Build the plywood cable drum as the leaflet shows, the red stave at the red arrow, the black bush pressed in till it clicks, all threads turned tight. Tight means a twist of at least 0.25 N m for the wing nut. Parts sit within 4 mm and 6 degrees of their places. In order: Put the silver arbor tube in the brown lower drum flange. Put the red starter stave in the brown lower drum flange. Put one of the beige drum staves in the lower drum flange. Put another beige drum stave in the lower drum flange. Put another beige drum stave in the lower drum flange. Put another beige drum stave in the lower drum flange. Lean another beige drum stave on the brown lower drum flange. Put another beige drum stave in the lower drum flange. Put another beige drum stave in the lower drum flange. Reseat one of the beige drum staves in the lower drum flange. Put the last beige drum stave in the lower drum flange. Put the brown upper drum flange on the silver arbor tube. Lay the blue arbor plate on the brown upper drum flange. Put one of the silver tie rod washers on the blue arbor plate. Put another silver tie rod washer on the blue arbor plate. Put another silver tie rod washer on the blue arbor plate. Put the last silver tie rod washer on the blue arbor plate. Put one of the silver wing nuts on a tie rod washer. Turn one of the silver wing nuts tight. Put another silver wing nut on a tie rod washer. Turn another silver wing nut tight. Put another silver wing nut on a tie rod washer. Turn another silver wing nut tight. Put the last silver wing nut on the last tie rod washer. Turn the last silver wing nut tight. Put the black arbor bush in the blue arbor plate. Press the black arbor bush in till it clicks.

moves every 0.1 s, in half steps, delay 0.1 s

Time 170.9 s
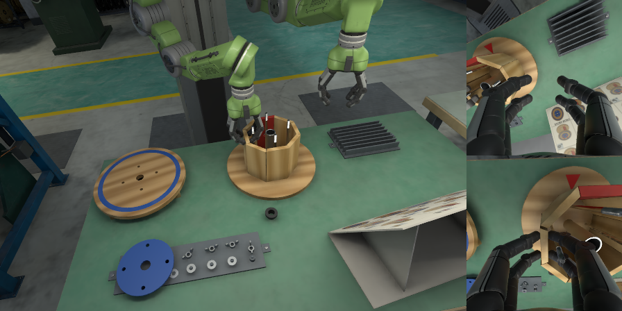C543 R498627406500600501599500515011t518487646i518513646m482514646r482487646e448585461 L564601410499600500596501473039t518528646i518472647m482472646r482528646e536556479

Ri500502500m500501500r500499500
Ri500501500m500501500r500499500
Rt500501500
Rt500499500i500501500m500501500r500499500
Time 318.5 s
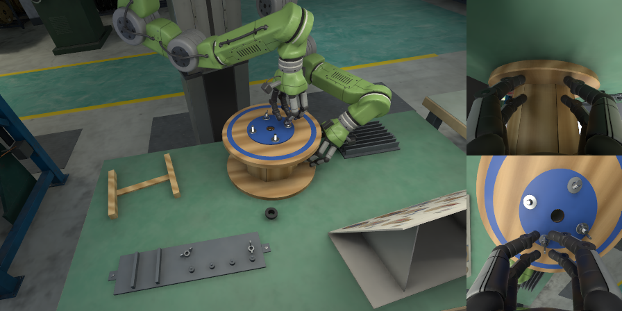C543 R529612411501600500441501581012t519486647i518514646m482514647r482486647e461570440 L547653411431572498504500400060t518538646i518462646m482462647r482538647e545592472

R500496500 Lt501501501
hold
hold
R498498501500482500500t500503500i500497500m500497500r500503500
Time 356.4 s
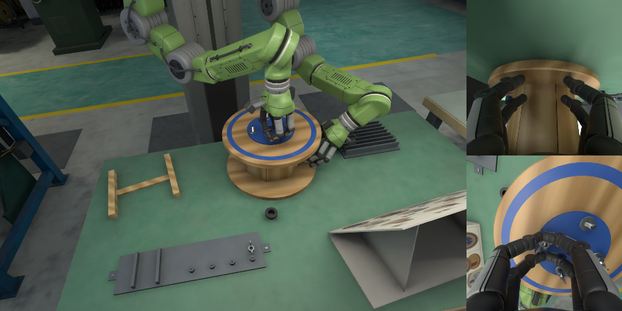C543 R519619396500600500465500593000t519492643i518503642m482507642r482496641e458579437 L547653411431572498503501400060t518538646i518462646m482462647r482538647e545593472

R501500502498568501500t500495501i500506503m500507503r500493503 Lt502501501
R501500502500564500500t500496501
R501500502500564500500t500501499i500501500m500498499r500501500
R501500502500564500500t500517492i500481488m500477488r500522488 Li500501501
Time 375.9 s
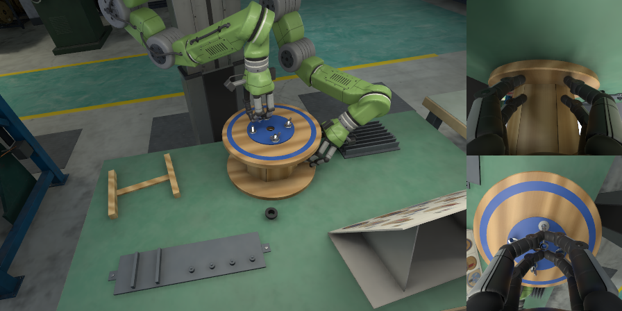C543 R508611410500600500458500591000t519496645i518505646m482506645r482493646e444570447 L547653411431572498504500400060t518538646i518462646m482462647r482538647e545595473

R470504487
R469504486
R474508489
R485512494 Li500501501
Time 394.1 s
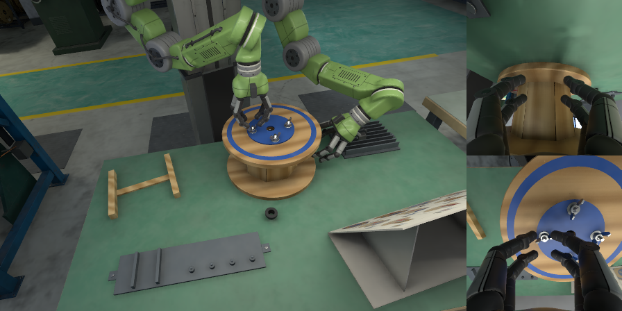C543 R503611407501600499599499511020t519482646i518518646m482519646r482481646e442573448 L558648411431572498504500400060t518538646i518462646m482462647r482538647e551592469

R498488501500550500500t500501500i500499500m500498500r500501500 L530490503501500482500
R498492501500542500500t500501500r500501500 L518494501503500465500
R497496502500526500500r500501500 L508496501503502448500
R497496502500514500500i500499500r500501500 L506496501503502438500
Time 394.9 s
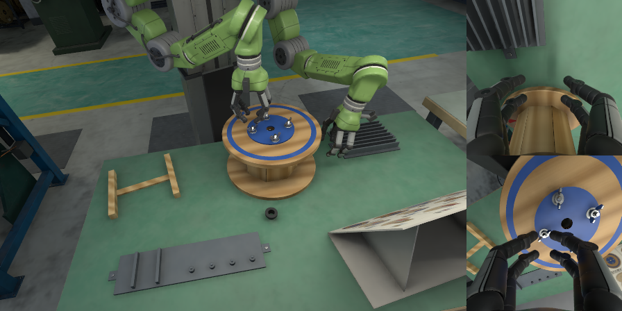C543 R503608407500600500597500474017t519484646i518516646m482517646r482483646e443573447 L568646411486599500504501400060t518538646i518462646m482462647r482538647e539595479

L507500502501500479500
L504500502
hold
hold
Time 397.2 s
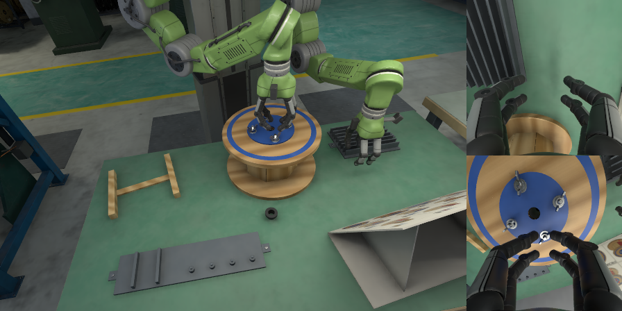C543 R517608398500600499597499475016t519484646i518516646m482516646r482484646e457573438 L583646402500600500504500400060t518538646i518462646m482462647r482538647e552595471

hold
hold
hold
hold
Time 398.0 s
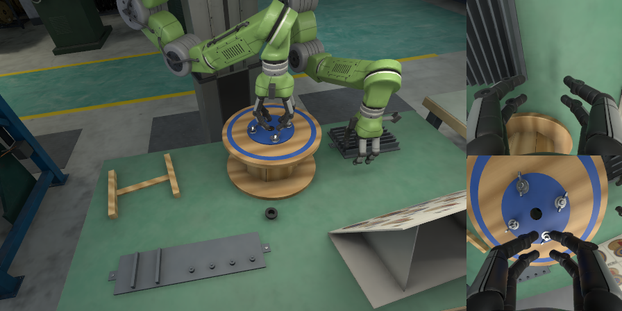C543 R517608396500600500597500475018t519483646i518517646m482517646r482483646e458573437 L584646402499600501504501400060t518538646i518462646m482462647r482538647e552596470

R494514442507492500500t500486500i500514500m500514500r500486500
R490516424510490497500
R486524408518488497500
R482528400526486495500
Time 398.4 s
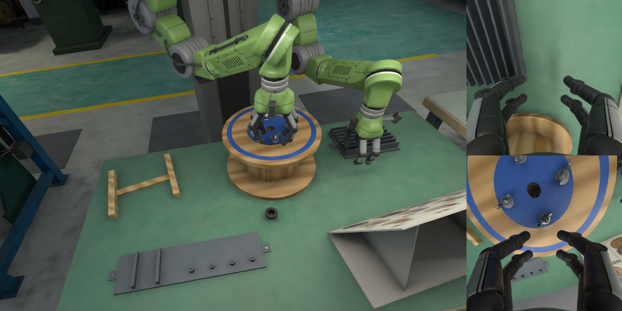C543 R516613381501600509598501482045t519469646i518530646m482530647r482470647e465572430 L584647401499600501504501400060t518538646i518462646m482462647r482538647e552597470

R483534405532486493500
R486540415532488493500e539470405 Le500502500
R490550437531492494500e530476414
R495562461529496495500e523488427
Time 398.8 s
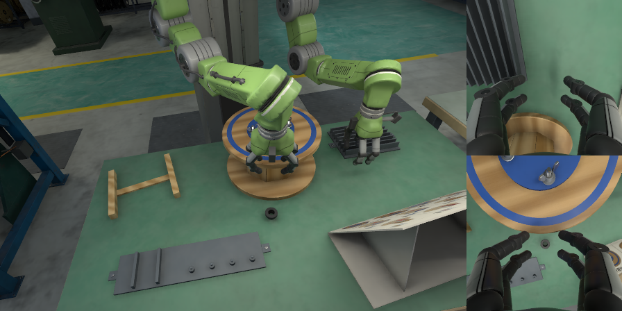C543 R513621364503594533600500490046t519469646i518531646m482531646r482469647e473566411 L584647401499600501504501400060t518538646i518462646m482462647r482538647e552597470

R500578483526500495500e518506441
R500586497523502497500
R501584504516502498500
R503572508509502498500
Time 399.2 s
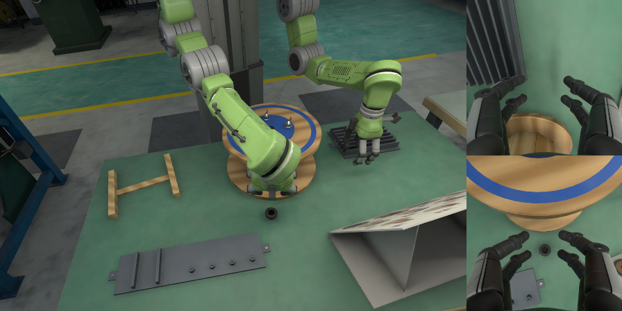C543 R513638362505586550600500490046t519469646i518531646m482531646r482469647e477570399 L584647401499600501504501400060t518538646i518462646m482462647r482538647e552597470

R502556509504502499500
R500540507
R501524504
R501512504
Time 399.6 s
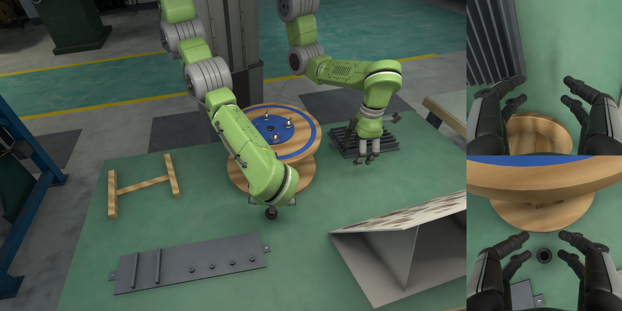C543 R513647363505585552599500490046t519469646i518531646m482531646r482469647e477574398 L584647401499600501504501400060t518538646i518462646m482462647r482538647e552597470

hold
hold
R498498501
hold
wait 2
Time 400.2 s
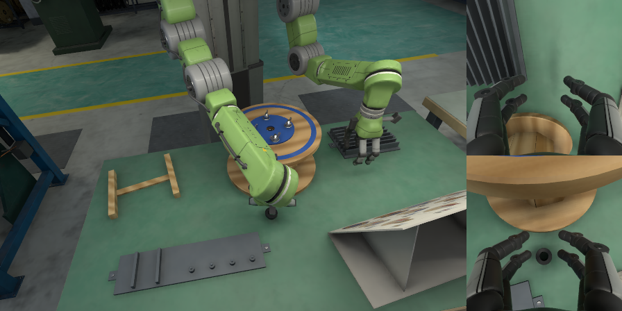C543 R514647363506585552599500489046t519469646i518531646m482531646r482469647e477575398 L584647401499600501504501400060t518538646i518462646m482462647r482538647e552597470

hold
hold
hold
R500498500
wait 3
R498512497
R497524492
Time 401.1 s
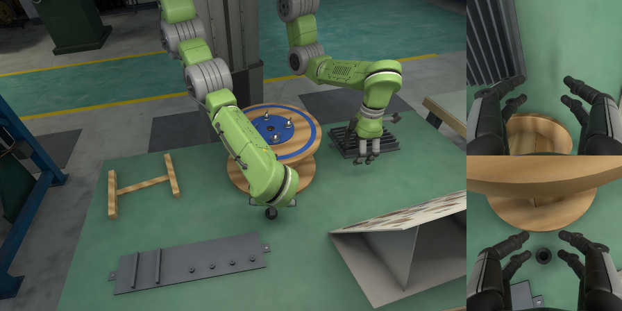C543 R514648363506585552599500489046t519469646i518531646m482531646r482469647e478575398 L584647401499600501504501400060t518538646i518462646m482462647r482538647e552597470

R496528491
R497528492
R498526497
R498520501
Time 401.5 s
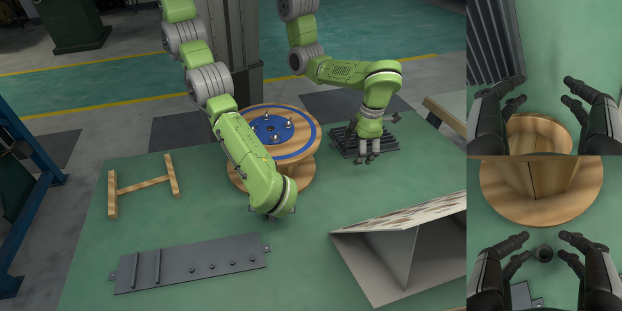C543 R513654361506585552599500489046t519469646i518531646m482531646r482469647e478576395 L584647401499600501504501400060t518538646i518462646m482462647r482538647e552597470

R500510503
hold
hold
hold
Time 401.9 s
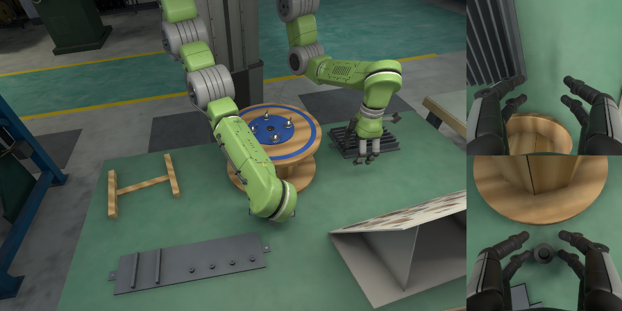C543 R513656361506585552599500489046t519469646i518531646m482531646r482469647e478577395 L584647402499600501504501400060t518538646i518462646m482462647r482538647e552597470

Rt500505500i500495500m500495500r500505500
Rt500511500i500489500m500489500r500511500
Rt500504499i500494499m500494499r500507499
Rt500515495i500477492m500477492r500523492
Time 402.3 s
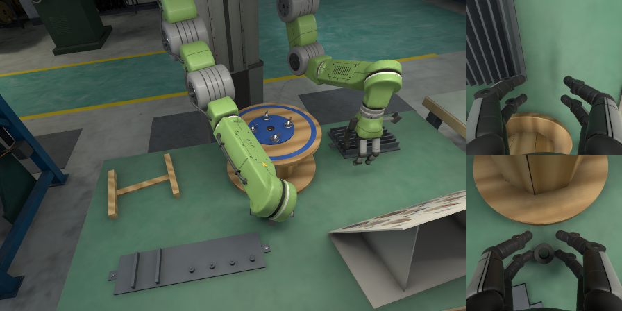C543 R513656361506585552599500489030t519477646i518523646m482524647r482476647e478577395 L584647401499600501504501400060t518538646i518462646m482462647r482538647e552597470

Rt500503500i500497500m500500501r500499500
Rt500501502i500500502m500501501r500499501
Rt500502500i500496500m500487497r500512497
Rt500517492i500475488m500469486r500531487
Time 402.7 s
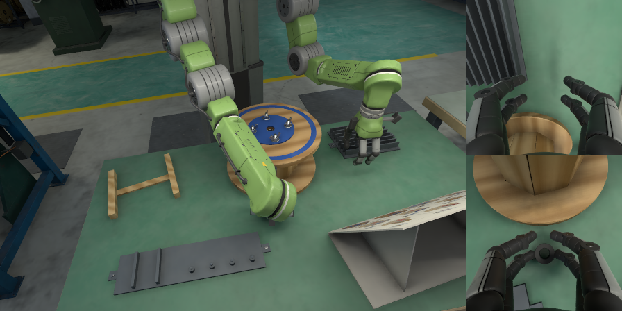C543 R513656361506585552599500489019t519481646i518517645m482523647r482477646e478577395 L584647401499600501504501400060t518538646i518462646m482462647r482538647e552597470

Rt500523488i500466481m500461480r500539480
Rt500512494i500482490m500468485r500532485
R498488501t500489506i500517508m500497501r500502501
R498470501t500488505i500519508
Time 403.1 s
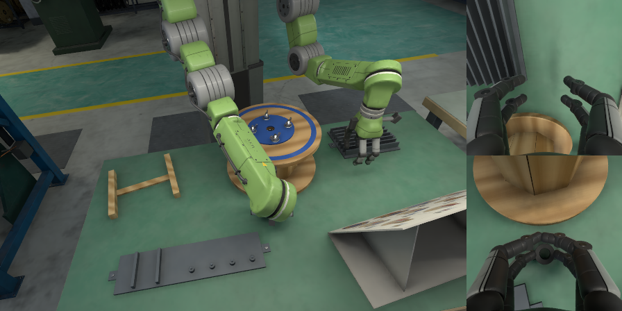C543 R513655361506585552599500489000t519490642i518503640m482523647r482478646e478577395 L584647401499600501504501400060t518538646i518462646m482462647r482538647e552597470

R500444497501502502500t500490504i500517506m500496500r500503501
R506422491500506503500m500494499r500505500
R512402489500512503500r500506499
R518388494500518503500i500500501m500493498r500507498e501446502 Le500502497
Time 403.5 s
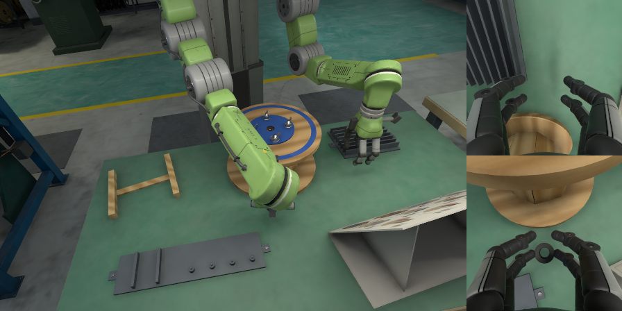C543 R514640359507586551599501485024t519480646i518520646m482523648r482477648e478572396 L584647401499600501504501400060t518538646i518462646m482462647r482538647e552597470

R522386506500522503500i500499500m500492498r500508498
R524398522500522500500i500499500
R522416546500522497500m500491497r500509497e485466544 Le502502499
R518428574500522497500e475482567
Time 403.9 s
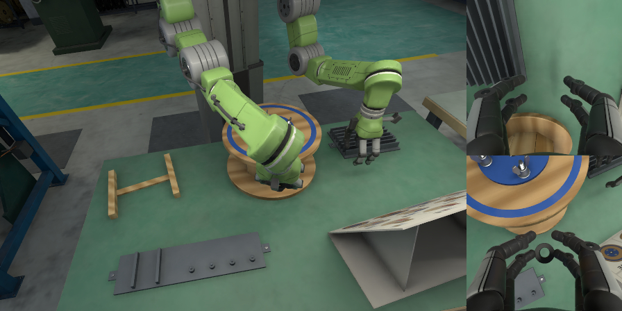C543 R519620363515587547595500469023t519480646i518519647m482523648r482477648e475563403 L584647401499600501504501400060t518538646i518462646m482462647r482538647e552598470

R515440599500524497500m500490497r500510497
R513448616501524494500r500510497
R505458622504524495500m500489497r500511497
R493466620505522496500m500488497r500512496
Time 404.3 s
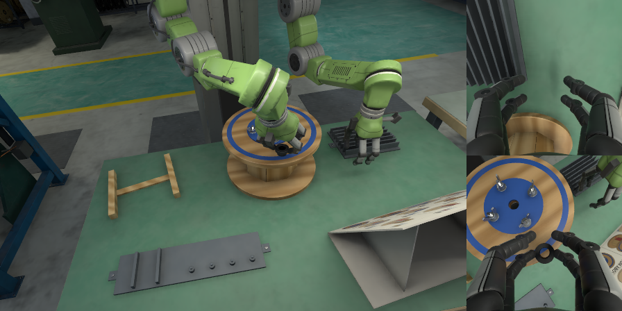C543 R522608385526587543588497453023t519480646i518519647m482523647r482477647e466566424 L584647402499600501504501400060t518538646i518462646m482462647r482538647e552598470

R482480609504520499500m500488496
R476494594506516501500m500487496r500513496
R474508572507512502500 Le500490497
R479518551507508502500m500486496r500513496
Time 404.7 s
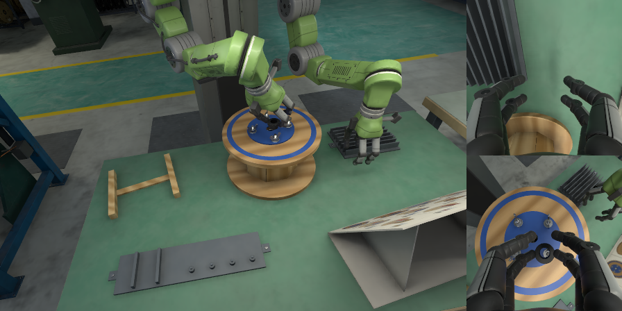C543 R518606404531586540581498442023t519480646i518519647m482523647r482478647e456572440 L584647401499600501504501400060t518538646i518462646m482462647r482538647e552597469

R486520531r500514495
R492514516503502500500m500485495
Rr500515495
Rm500484495
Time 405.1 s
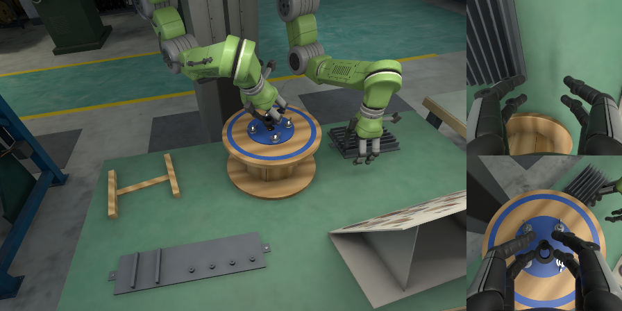C543 R516609408532585541580499440023t519480646i518519647m482523647r482478647e454574444 L584647401499600501504501400060t518538646i518462646m482462647r482538647e552597470

Rm500483494r500515495
Rr500516495
Rm500482494
hold
Rm500481493r500517494
hold
Rr500518494
Rm500480493
Rr500519494
R502504509m500479493
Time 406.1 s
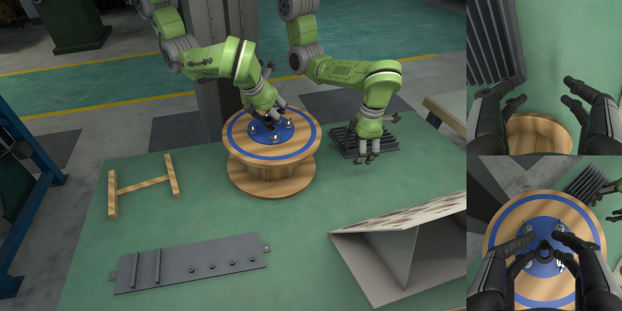C543 R516609408532585542580500440023t519480646i518519647m482522647r482478647e454574444 L584647401499600501504501400060t518538646i518462646m482462647r482538647e552597470

R508510517m500479492r500520493
R509514518
R506518515m500478492r500521493
R504518509
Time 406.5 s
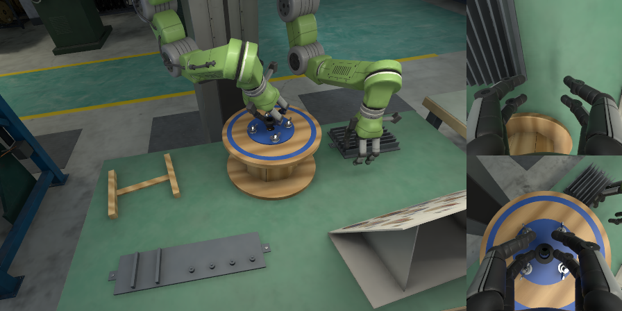C543 R518612411531585541580500440023t519480646i518519647m482522647r482478647e453578444 L584647401499600501504501400060t518538646i518462646m482462647r482538647e552597470

R501518504r500522492
R500516503500500500500m500477491
R498514501r500523492
R498510501
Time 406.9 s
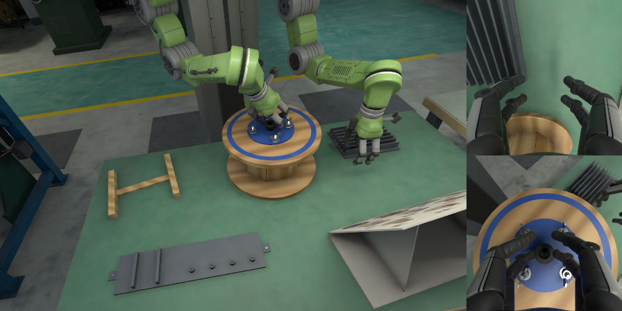C543 R518616412531585542580500440023t519480646i518519647m482522647r482478647e452580445 L584647401499600501504501400060t518538646i518462646m482462647r482538647e552597470

Rm500476491r500523491
Rr500524491
hold
Rm500475490
Rr500525490
Rm500474490
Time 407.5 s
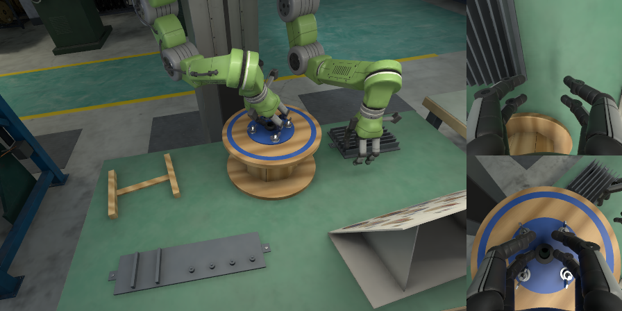C543 R518616412531585542580500440023t519480646i518519647m482522647r482478647e452580445 L584647401499600501504501400060t518538646i518462646m482462647r482538647e552597470

Rt500494500i500506500m500481491r500519492
Rt500489500i500512500m500487493r500513493
Rm500488493r500511493
Rm500490494r500510494
Rm500491496r500508496
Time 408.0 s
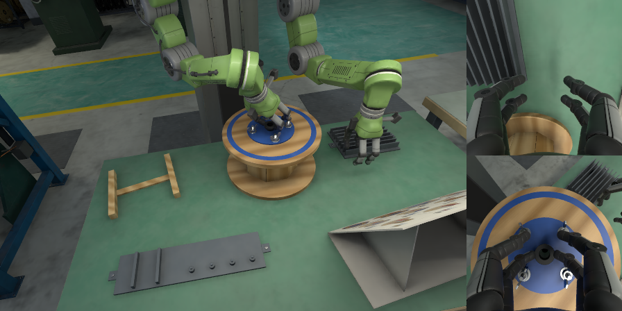C543 R518616412531585542580500440045t519469647i518530647m482522644r482478644e452580445 L584647401499600501504501400060t518538646i518462646m482462647r482538647e552597470

Rm500493497r500507497
Rm500494498r500505499
Rm500496499r500504499
Rm500497500r500502500
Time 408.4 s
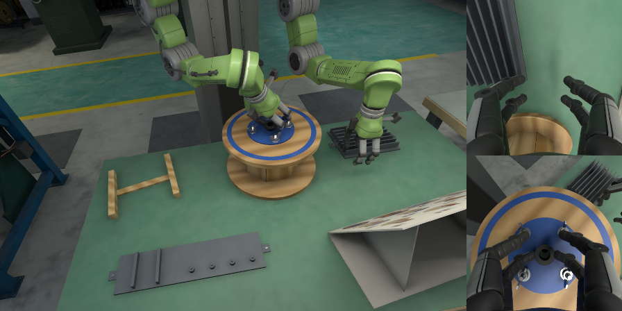C543 R518616412531585542580500440046t519469646i518531647m482523644r482477644e452580445 L584647401499600501504501400060t518538646i518462646m482462647r482538647e552597470

Rm500499500r500501500
Rm500500501r500499501
Rm500501501r500498501
Rm500502501r500497501
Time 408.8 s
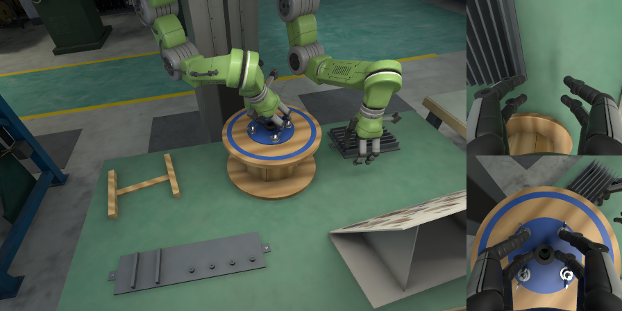C543 R518616412531585542580500440046t519469646i518531647m482524645r482476645e452580445 L584647401499600501504501400060t518538646i518462646m482462647r482538647e552597470

Rm500504501r500496501
Rm500505501r500495501
Rm500505501r500496501
Rr500497501
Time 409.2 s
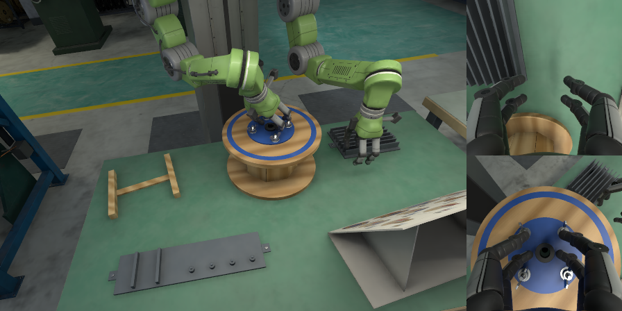C543 R518616412531585542580500440046t519469646i518531647m482530647r482470647e452580445 L584647401499600501504501400060t518538646i518462646m482462647r482538647e552597470

hold
Rr500499500
R500494503t500505500i500494500m500494500r500506500
R500484503t500511500i500488500m500488500r500512500
R500482503501500502500t500512500i500487500m500488500r500512500
R498488501t500512500i500487500m500488500r500513500
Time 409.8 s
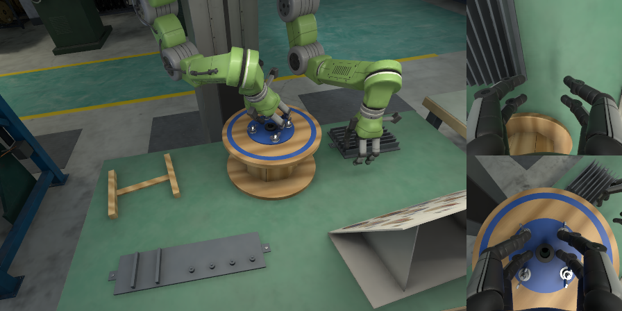C543 R518614412531585542580500440031t519477647i518524647m482523647r482477647e453579444 L584647401499600501504501400060t518538646i518462646m482462647r482538647e552597470

R500494503t500504499i500493498m500493498r500507498
Rt500515494i500477490m500477490r500523490
R498498501t500503500i500497500m500498500r500502500
Rt500509497i500488495m500488495r500512495
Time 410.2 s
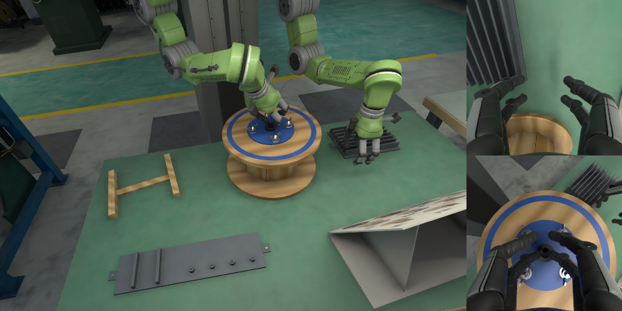C543 R518613412531585542580501440000t519490643i518506642m482506642r482494643e453579444 L584647401499600501504501400060t518538646i518462646m482462647r482538647e552597470

R498500501t500495503i500508504m500506504r500494504
R501502502t500496502r500494503
R501506502
R498508501
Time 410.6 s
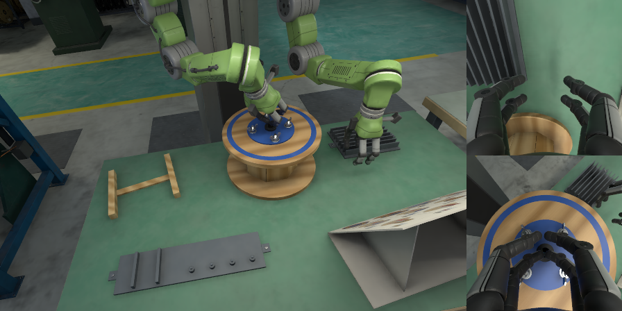C543 R519614412531585542580501440008t519487646i518511646m482511646r482489646e453579444 L584647401499600501504501400060t518538646i518462646m482462647r482538647e552597470

R497510502
R498512501m500501500
R498518501
R497526502
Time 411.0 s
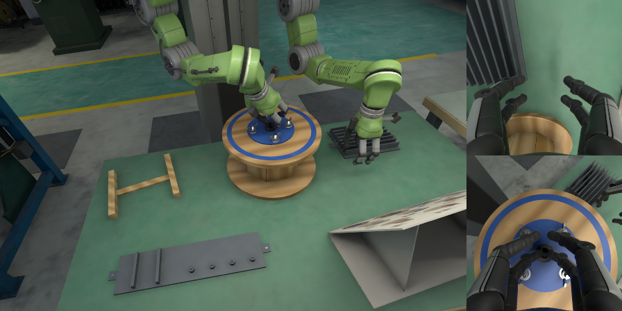C543 R519615412531585542580500440010t519487646i518513646m482511646r482487646e453580444 L584647402499600501504501400060t518538646i518462646m482462647r482538647e552597470

R497530502m500502501
hold
R497522500m500502502
R497510500
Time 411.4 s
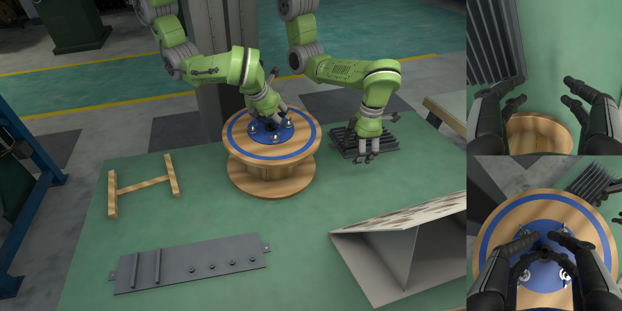C543 R519615412531586541580500440010t519487646i518513646m482512645r482487645e453580444 L584647402499600501504501400060t518538646i518462646m482462647r482538647e552597470

R497500500m500503503r500500503
R497494500
R498490501
hold
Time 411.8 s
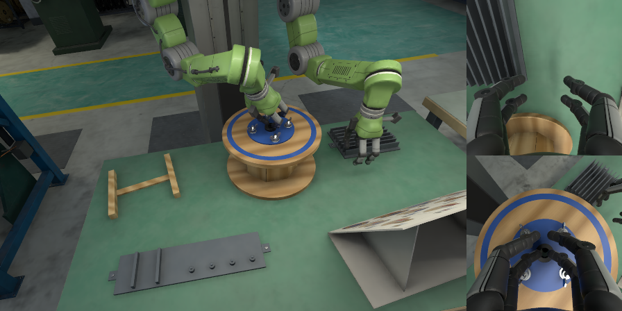C543 R519614412530585542580501440010t519487646i518513646m482514647r482487648e453579444 L584647401499600501504501400060t518538646i518462646m482462647r482538647e552597470

R498496504m500499499r500500499
hold
hold
R499498498491486502500t500495500i500506500m500505499r500494499 L500500500
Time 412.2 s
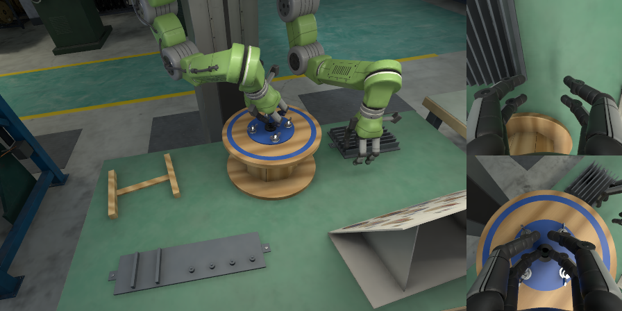C543 R518614412531585542580501440010t519487646i518513646m482513647r482487647e453579444 L584647402499600501504501400060t518538646i518462646m482462647r482538647e552597470

R499496498481472504500t500490500i500510500m500510500r500490500
R497498500470460507500m500509500r500491500
R497502500464452509500
R497504500462448509500
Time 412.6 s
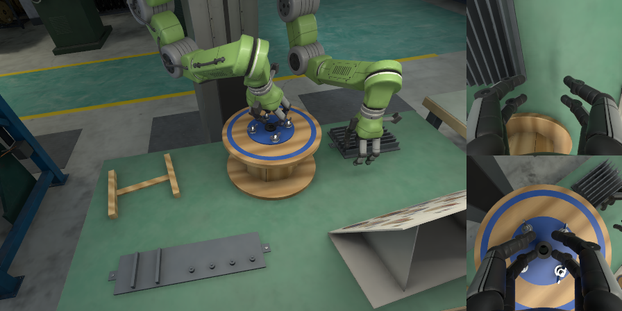C543 R518614411519592534591496459028t519478646i518522646m482522647r482478647e453575442 L584647401499600501504501400060t518538646i518462646m482462647r482538647e552597469

R497504500462448509500
R497506500463448508500
R497508500464450509500
R497508500472462506500
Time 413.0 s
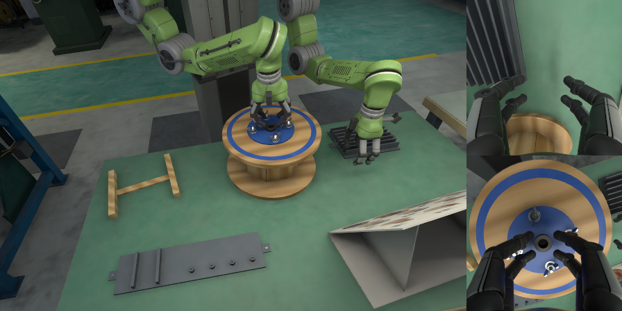C543 R517615410503599512600497498030t519477646i518523646m482523647r482477647e451573441 L584647401499600501504501400060t518538646i518462646m482462647r482538647e552597469

R496512501481474504500
R496518501
R498520501497496500500
R501514502
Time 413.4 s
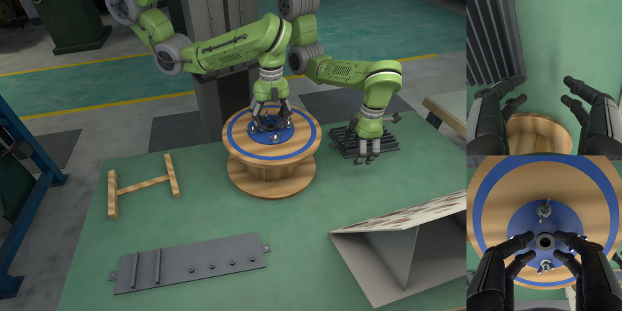C543 R516619409499600500599501514030t519477646i518523646m482523647r482477647e449574441 L584647401499600501504501400060t518538646i518462646m482462647r482538647e552597469

hold
hold
Rt500502500i500498500m500498500r500503500
Rt500508500i500493500m500492500r500508500
Rt500504500i500498500m500498500r500503500
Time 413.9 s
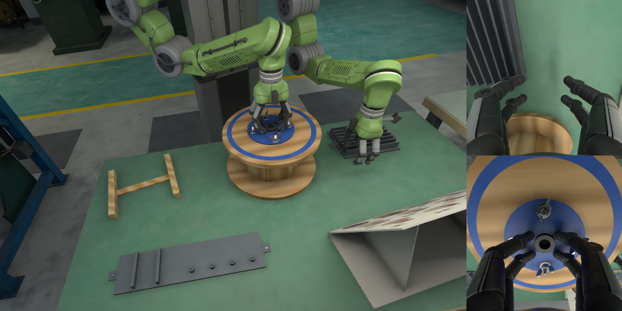C543 R517619409500600500599500514028t519478646i518522646m482522646r482478647e449574441 L584647401499600501504501400060t518538646i518462646m482462647r482538647e552597469

Rt500504498i500494498m500493498r500507498
Rt500507497i500488496m500488496r500512496
Rt500509497i500486496m500486496r500514496
Ri500489497m500490497
